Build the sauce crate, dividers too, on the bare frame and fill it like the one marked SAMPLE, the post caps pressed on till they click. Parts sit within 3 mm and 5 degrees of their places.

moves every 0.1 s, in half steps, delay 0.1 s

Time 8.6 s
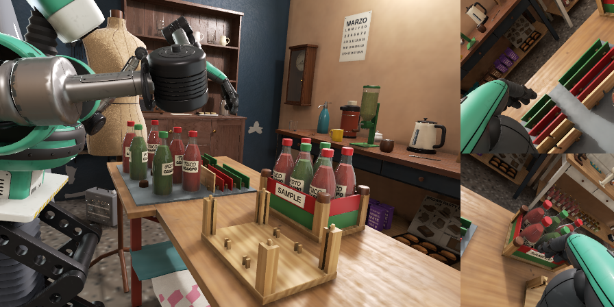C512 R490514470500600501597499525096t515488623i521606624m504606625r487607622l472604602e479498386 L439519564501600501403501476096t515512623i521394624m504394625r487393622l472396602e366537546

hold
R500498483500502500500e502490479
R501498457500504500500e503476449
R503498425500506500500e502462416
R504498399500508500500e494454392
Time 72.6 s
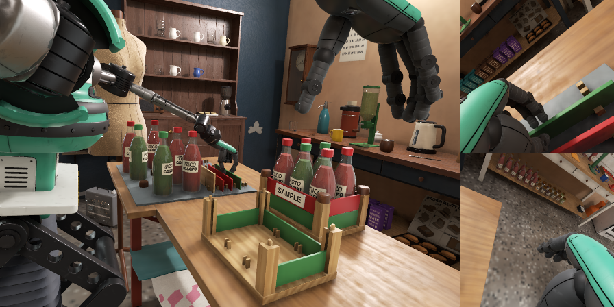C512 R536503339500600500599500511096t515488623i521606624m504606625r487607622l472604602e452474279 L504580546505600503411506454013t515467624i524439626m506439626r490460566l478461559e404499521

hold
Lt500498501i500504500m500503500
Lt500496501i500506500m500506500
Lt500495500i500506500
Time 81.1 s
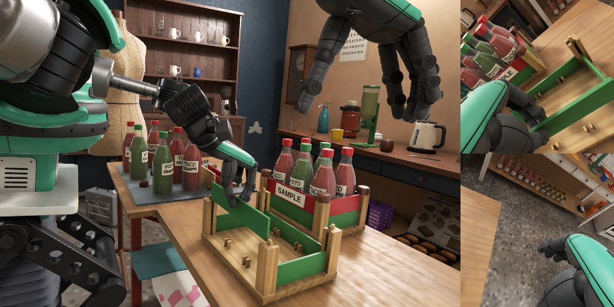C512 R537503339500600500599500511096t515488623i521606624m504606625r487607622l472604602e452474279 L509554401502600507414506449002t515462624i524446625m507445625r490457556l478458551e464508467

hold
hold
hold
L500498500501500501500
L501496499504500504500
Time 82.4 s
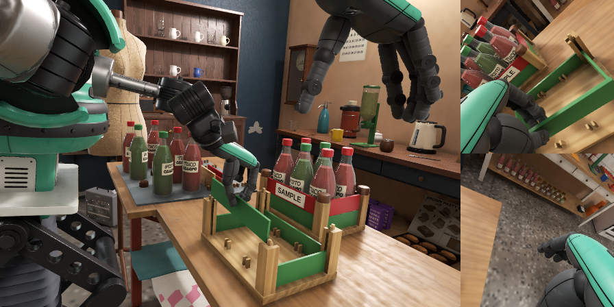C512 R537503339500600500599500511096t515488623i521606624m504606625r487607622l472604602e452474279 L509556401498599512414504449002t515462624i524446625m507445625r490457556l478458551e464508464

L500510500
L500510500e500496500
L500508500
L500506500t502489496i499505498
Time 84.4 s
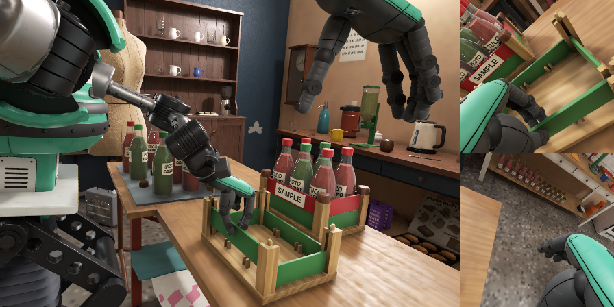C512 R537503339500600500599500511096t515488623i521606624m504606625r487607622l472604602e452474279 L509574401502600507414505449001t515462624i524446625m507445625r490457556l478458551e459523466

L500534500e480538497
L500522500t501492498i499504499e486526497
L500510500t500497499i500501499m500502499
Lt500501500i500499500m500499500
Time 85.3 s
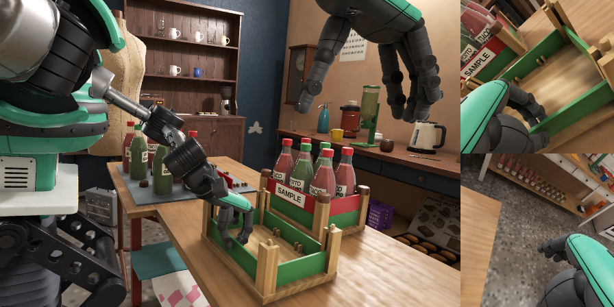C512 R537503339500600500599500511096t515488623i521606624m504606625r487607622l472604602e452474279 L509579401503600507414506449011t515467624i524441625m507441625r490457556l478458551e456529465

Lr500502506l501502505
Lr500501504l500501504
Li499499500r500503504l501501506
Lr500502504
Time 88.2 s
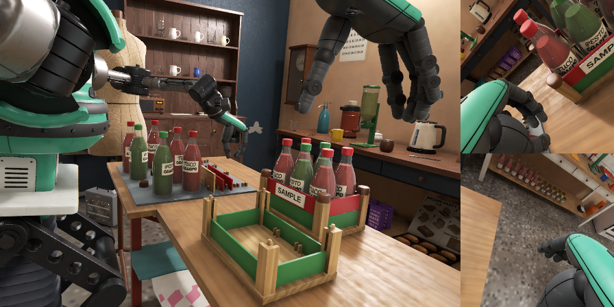C512 R537503339500600500599500511096t515488623i521606624m504606625r487607622l472604602e452474279 L505547488498599514413506451014t515468624i523439625m507439625r490460566l478461559e415498519

L466506609
L460508606504500502500e416488513
L453508605504500502500
L448508602
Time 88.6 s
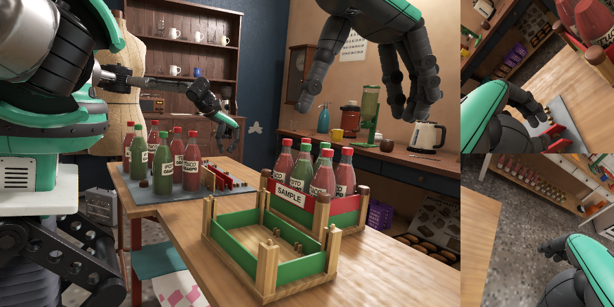C512 R536503339500600500599500511096t515488623i521606624m504606625r487607622l472604602e452474279 L499549508497599516412506452014t515468624i523439625m507439625r490460566l478461559e398496522

L442510599503500503500
L436510596504500502500
L432510591504502502500
L429512591
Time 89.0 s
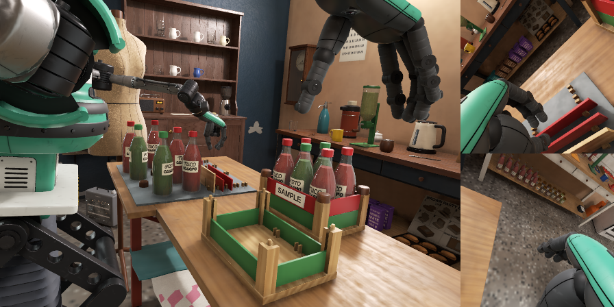C512 R537503339500600500599500511096t515488623i521606624m504606625r487607622l472604602e452474279 L485551531496598519412506453014t515468624i523439625m507439625r490460566l478461559e381495521

L428514590501500501500
L428512590504500502500
L428512587
L427512588504500502500
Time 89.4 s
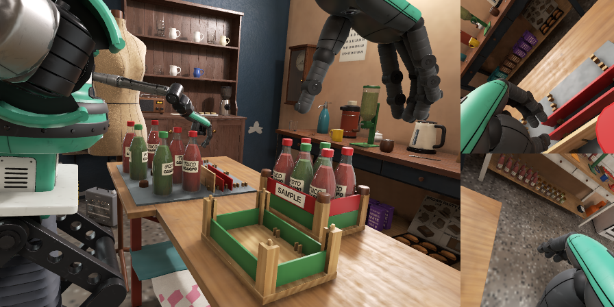C512 R536503339500600500599500511096t515488623i521606624m504606625r487607622l472604602e452474279 L472553547495598521412506454014t515468624i523439625m507439625r490460566l478461559e368494517

L428512590
L429512588503502503500
L429514588
L430518586504500502500
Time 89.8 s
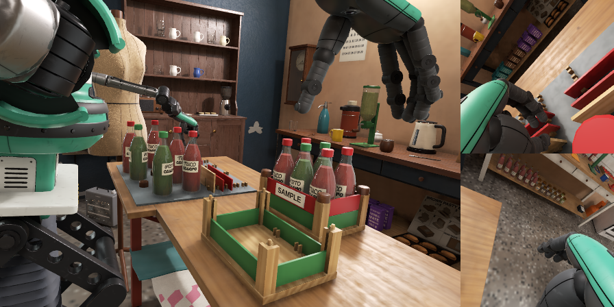C512 R536503339500600500599500511096t515488623i521606624m504606625r487607622l472604602e452474279 L457556565494597522411505455014t515468624i523439625m507439625r490460566l478461559e361492514

L437522579504500502500
L456532552
L478538526
L494528508
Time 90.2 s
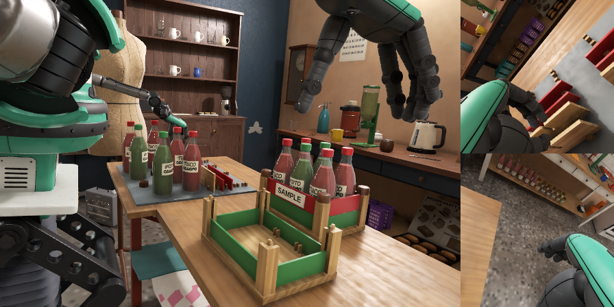C512 R536503339500600500599500511096t515488623i521606624m504606625r487607622l472604602e452474279 L446562579494597524411505455014t515468624i523439625m507439625r490460566l478461559e360492514

L501510501
hold
L499500499
L499502499
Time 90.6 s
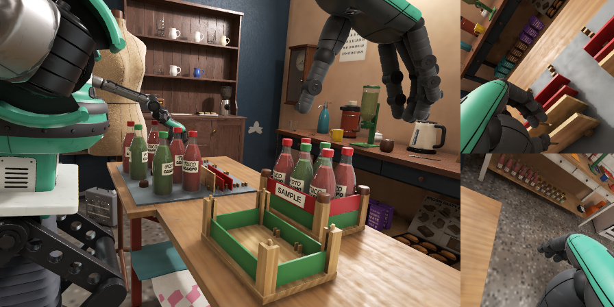C512 R536503339500600500599500511096t515488623i521606624m504606625r487607622l472604602e452474279 L446564580493597524411505455014t515468624i523439625m507439625r490460566l478461559e361492514

L499514499
L499526499
L497532500
L497530500
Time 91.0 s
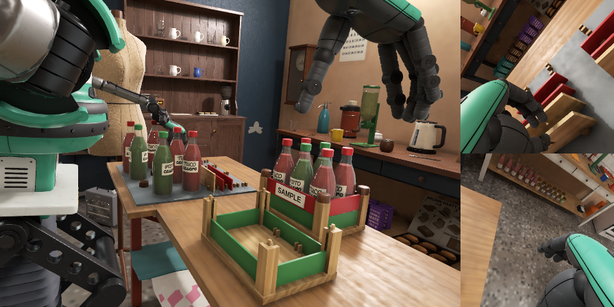C512 R537503339500600500599500511096t515488623i521606624m504606625r487607622l472604602e452474279 L445569579493597524411505455014t515468624i523439625m507439625r490460566l478461559e362493514

L500524500
L501518499
L500516500
L500514500
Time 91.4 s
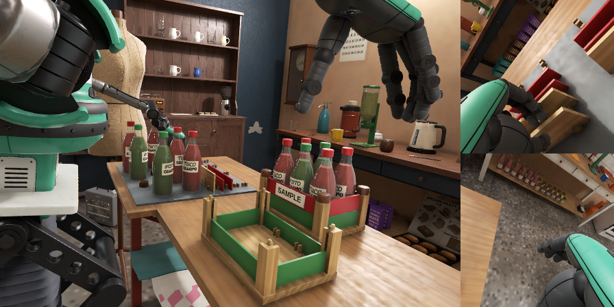C512 R536503339500600500599500511096t515488623i521606624m504606625r487607622l472604602e452474279 L446573579493597524411505455014t515468624i523439625m507439625r490460566l478461559e363493515

L500510500
hold
hold
Lt500497500i500502500m500503500
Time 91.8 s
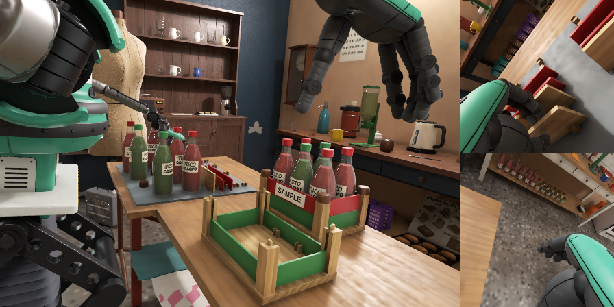C512 R536503339500600500599500511096t515488623i521606624m504606625r487607622l472604602e452474279 L446574580493597524411505455014t515468624i523439625m507439625r490460566l478461559e364494515

Lt500495500i500505500m500505500
Lt500495500
Lt500495500i500505500m500505500
Lt500495500i500505500m500505500
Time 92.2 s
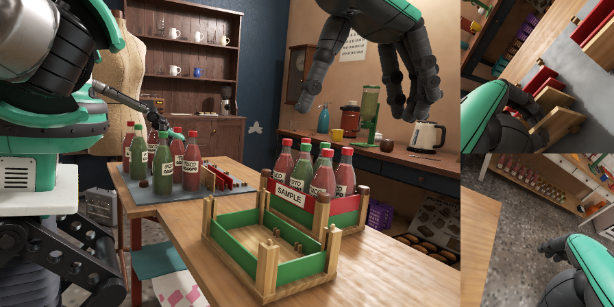C512 R536503339500600500599500511096t515488623i521606624m504606625r487607622l472604602e452474279 L446574579493597524411505455004t515463625i523443625m507444625r490460566l478461559e364494515

Lt501500500i500505500m499501500
Lt501496498i500501499m499502499
Lt501491497i499502499m499503498r500500498l501500499
Lt501486495i499504497m500505497r500500497l501500497
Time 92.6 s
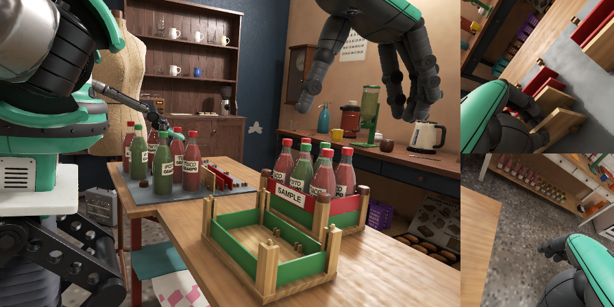C512 R536503339500600500599500511096t515488623i521606624m504606625r487607622l472604602e452474279 L446574579493597524411505455003t515463624i524445626m506445626r490460566l479461559e364494515

hold
Lt501488496i499506498m500506497r500500497l501500497
Lr500500497
Ll500500498
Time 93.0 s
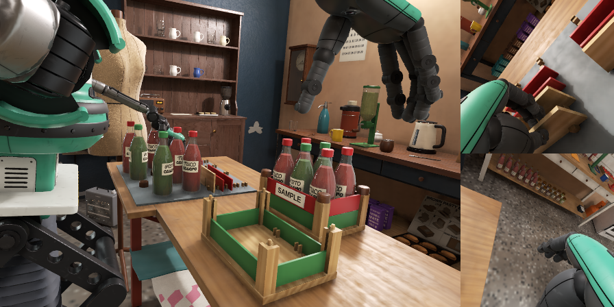C512 R536503339500600500599500511096t515488623i521606624m504606625r487607622l472604602e452474279 L446574579493597524411505455001t515461624i524445625m507445625r490460562l479461556e364494515

Lr500500497l500500498
hold
L500494500r500499497l500499498
L500474500
L500446500
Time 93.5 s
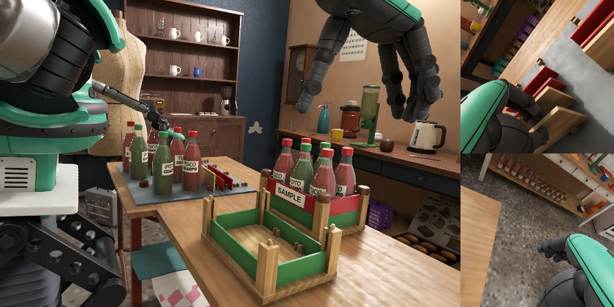C512 R537503339500600500599500511096t515488623i521606624m504606625r487607622l472604602e452474279 L446571579493597524411505455001t515462624i524445626m507445625r490459558l479460553e363493515

L497416500r500499498l500499498
L500396497
L509390489500504500500
L522394477500508500500r499499499
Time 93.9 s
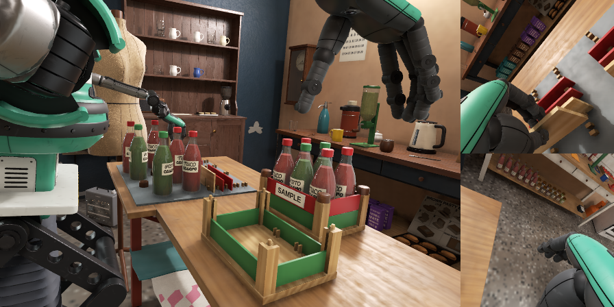C512 R536503339500600500599500511096t515488623i521606624m504606625r487607622l472604602e452474279 L446553578494597525411506456001t515462624i524445625m507445625r490459556l478459551e358490512

L541414456500514500500
L557436438500520500500
L570462426500524500500
L576482420500526500500
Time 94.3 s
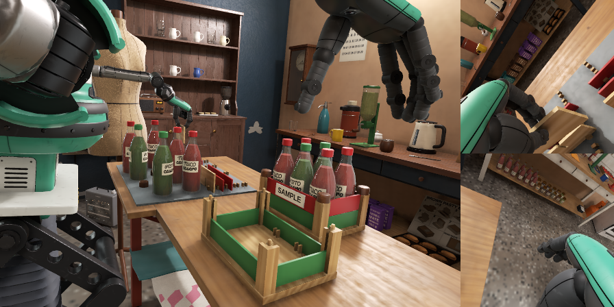C512 R536503339500600500599500511096t515488623i521606624m504606625r487607622l472604602e452474279 L456539567497597526406506467001t515462624i524445625m507445625r490458556l478459551e359490513

L579496417500526500500
L577500416500526500500
L577500416500526500500
L577500416501528499500
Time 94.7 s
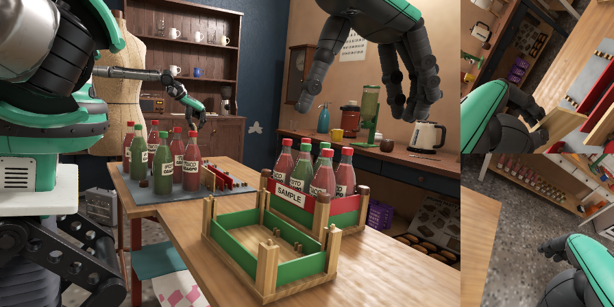C512 R536503339500600500599500511096t515488623i521606624m504606625r487607622l472604602e452474279 L475539548502596526401506488001t515462624i524445625m507445625r490458556l478459551e366492516

L576500417501528499500
L576498417501528499500
L573500414500526500500e558512517
L571500412500526500500e560506515
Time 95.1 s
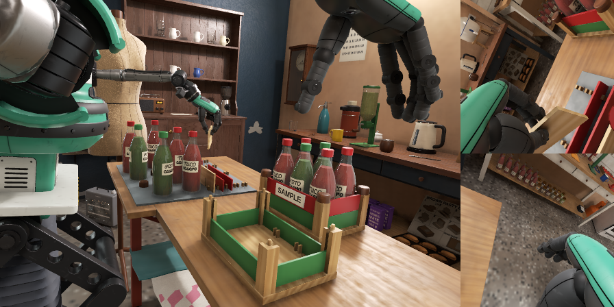C512 R536503339500600500599500511096t515488623i521606624m504606625r487607622l472604602e452474279 L488539532507596527400506505001t515462624i524445625m507445625r490458556l478459551e377495520

L566498407501528499500
L559498403501528499500
L552500401500528500500
L547500398499528499500
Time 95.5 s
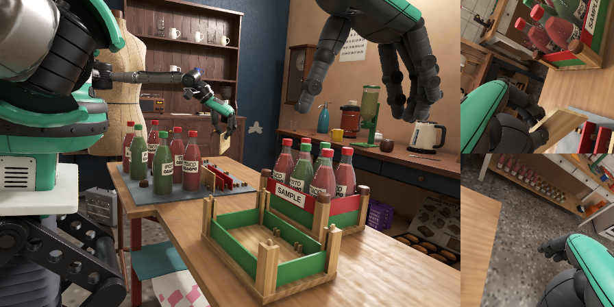C512 R537503339500600500599500511096t515488623i521606624m504606625r487607622l472604602e452474279 L501539513512596526403506525001t515462624i524445625m507445625r490458556l478459551e390497522

L541500395500528497500
L536498392501528499500e557504499
L529498390501528499500e560502496
L523498390500528500500e555504495
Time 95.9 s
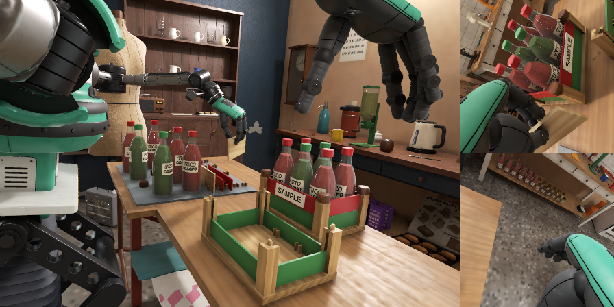C512 R536503339500600500599500511096t515488623i521606624m504606625r487607622l472604602e452474279 L509539491518596524410506543001t515462624i524445625m507445625r490458556l478459551e402498521

L516500389500528500500e555508492
L510500389500528500500e556506489
L506500387501528499500e557506488
L505498386501526499500e561506483
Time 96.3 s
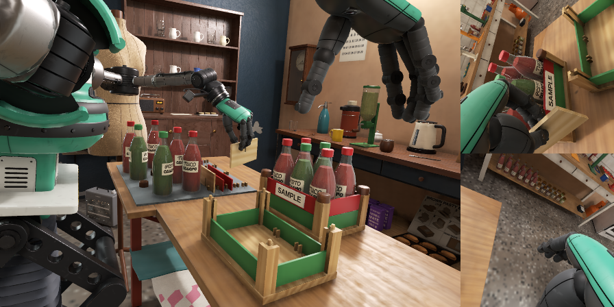C512 R537503339500600500599500511096t515488623i521606624m504606625r487607622l472604602e452474279 L512539467522595520421505560001t515462624i524445625m507445625r490458556l478459551e413499519

L506500387500526500500e561508481
L506498387500526500500e564508475
L505500388500528500500e567504469
L503500387500528500500e569504465
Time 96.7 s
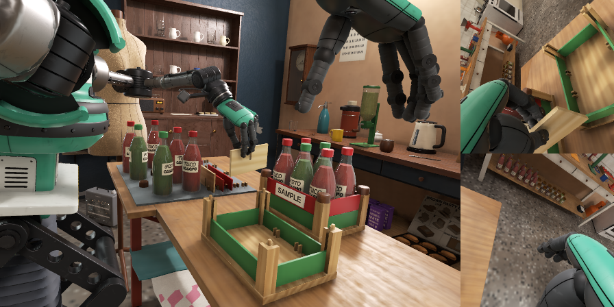C512 R537503339500600500599500511096t515488623i521606624m504606625r487607622l472604602e452474279 L513539444525595517433504574001t515462624i524445625m507445625r490458556l478459551e427501514

L505504391499526499500e568506461
L504512397499524499500
L503530412501520499500t500489496i498507497m499505498r500499500
L503546431501516499500
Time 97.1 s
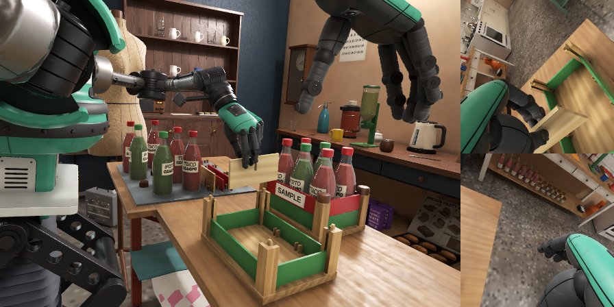C512 R537503339500600500599500511096t515488623i521606624m504606625r487607622l472604602e452475279 L514544421528595513448503585001t515462624i524446625m506445625r490458556l478459551e440503505

L501560455499510499500
L501562475499506499500
L499556490
L500546497500502500500
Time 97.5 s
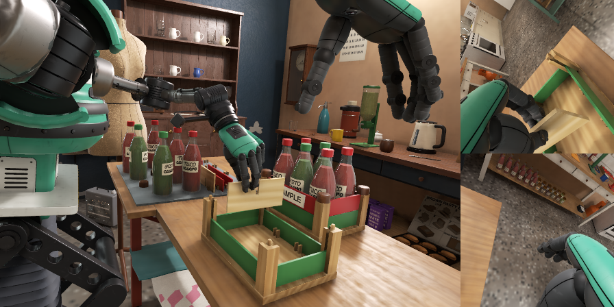C512 R537503339500600500599500511096t515488623i521606624m504606625r487607622l472604602e452475279 L514554416529595512452504587001t514462624i523446625m506445625r490457556l478459551e443509501

L500526500
hold
hold
hold
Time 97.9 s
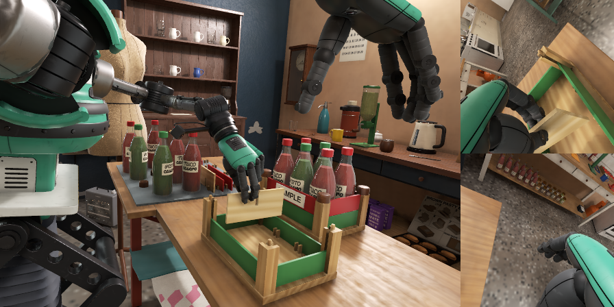C512 R537503339500600500599500511096t515488623i521606624m504606625r487607622l472604602e452474279 L514558416529595512452504588001t514462624i523446625m506445625r490457556l478459551e442511501

Le503484503
L500500500e507464504
Le510450505
Le510450502
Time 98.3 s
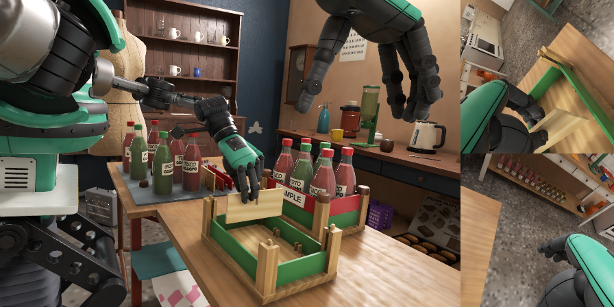C512 R537503339500600500599500511096t515488623i521606624m504606625r487607622l472604602e452474279 L515558416529595511452504588001t514462624i523446625m506445625r490457556l478459551e444505501

hold
hold
Le501494501
hold
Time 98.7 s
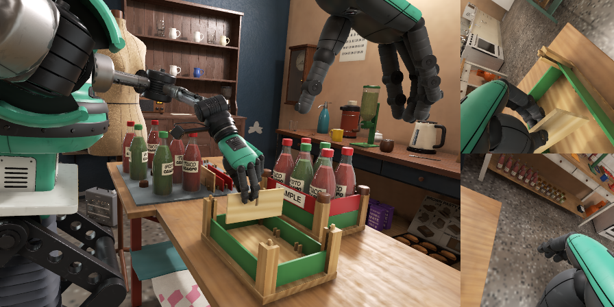C512 R536503339500600500599500511096t515488623i521606624m504606625r487607622l472604602e452474279 L515558416529595511452504588001t514462624i523446625m506445625r490457556l478459551e445501501

hold
hold
L497498500500498497500t502489497i499505498m500506497
L497498500500494494500
L497498500500494494500
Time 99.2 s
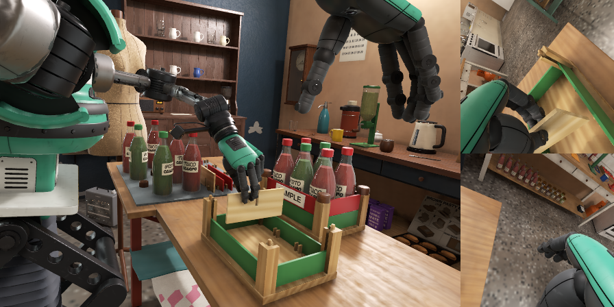C512 R537503339500600500599500511096t515488623i521606624m504606625r487607622l472604602e452475279 L514558416530595512451505587001t514462624i523446625m507445625r490457556l478459551e444501502

L500498500500494494500
L500500500500494494500
L497500500499494496500
hold
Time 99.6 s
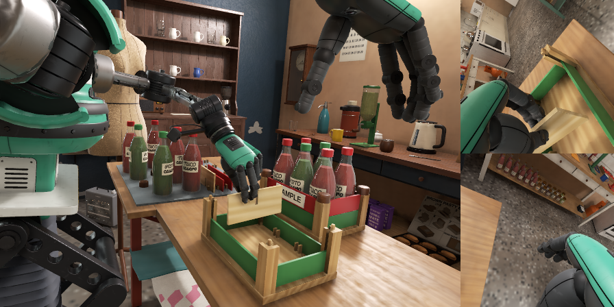C512 R537503339500600500599500511096t515488623i521606624m504606625r487607622l472604602e452475279 L514558416533594513447507585001t515462624i523445625m507445625r490457556l478459551e444503502

hold
L500500500501500499500
hold
hold
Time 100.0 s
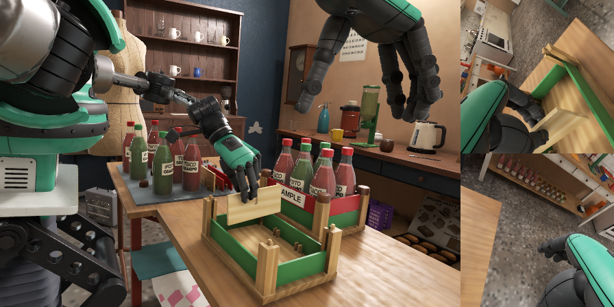C512 R537503339500600500599500511096t515488623i521606624m504606625r487607622l472604602e452475279 L514558416534593513447507584001t515462624i523445625m507445625r490457556l478459551e444503502

hold
hold
hold
L499500499
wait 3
L500500500501502501500
L500500500503504506500
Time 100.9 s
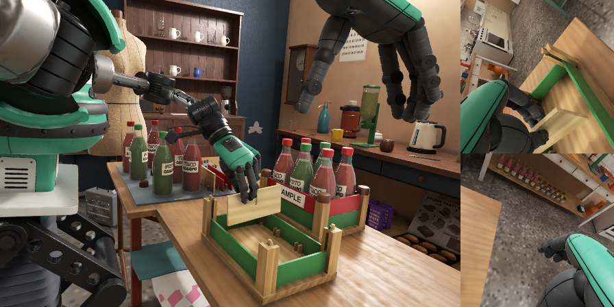C512 R536503339500600500599500511096t515488623i521606624m504606625r487607622l472604602e452475279 L514558416533593514447506585001t515462624i523445625m507445625r490457556l478459551e444503502

L500506500
L501514499503502503500
L503518494510500505500
L505514490518500510500
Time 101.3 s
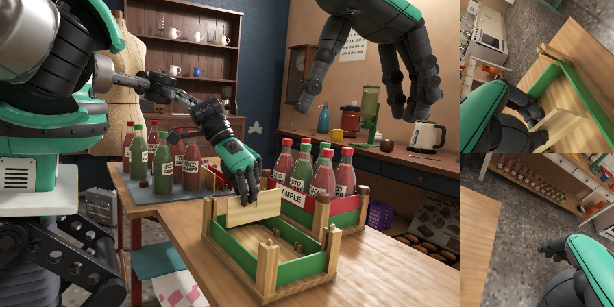C512 R536503339500600500599500511096t515488623i521606624m504606625r487607622l472604602e452475279 L514560415530594516448502585001t515462624i523445625m507445625r490457556l478459551e446503500

L506512486522498512500
L508512485522498515500
L509512486521498516500
L509514489519500518500
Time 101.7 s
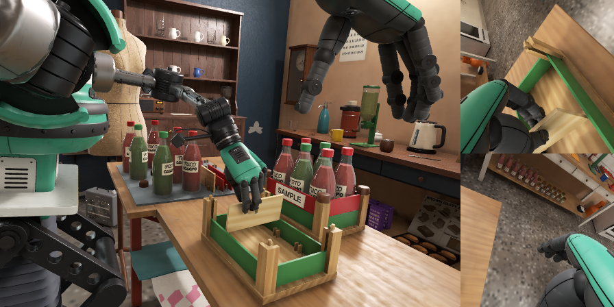C512 R537503339500600500599500511096t515488623i521606624m504606625r487607622l472604602e452475279 L515563413520593531448483584001t515462624i523445625m507445625r490457556l478459551e454500491

L507516493514500515500
L506516497508500512500e516496474
L503514500e507498487
L501510501
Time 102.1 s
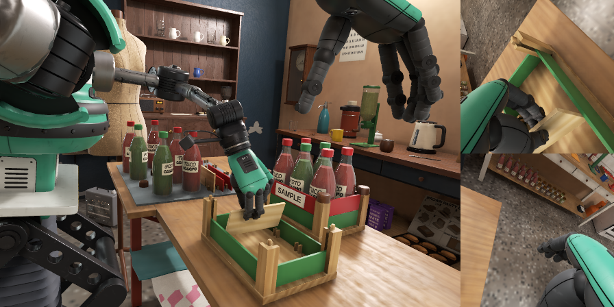C512 R537503339500600500599500511096t515488623i521606624m504606625r487607622l472604602e452474279 L517566412512592538450473582001t515462624i523445625m507445625r490457556l478459551e458499485

L501510499
L503506497
L503504494
L502504493499500499500
